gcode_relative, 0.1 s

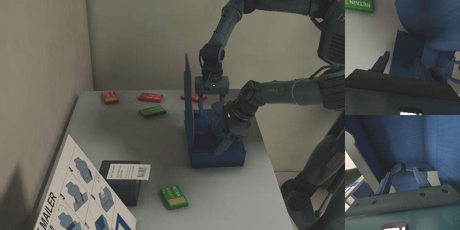R 486 -62 82, 0 -2 -100, 100 -2 0, 57. L 489 169 95, 45 -24 -86, 2 -96 27, 66. Base. Camera 650 1466 850, -2 -89 -45, -100 3 -1

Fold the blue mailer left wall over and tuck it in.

T1 G91 G1 X0.0 Y0.0 Z0.0 A0.0 B0.0 C0.0 S58.1
T2 G91 G1 X0.3 Y-3.2 Z-9.0 A2.5 B-0.3 C-0.1 S58.8
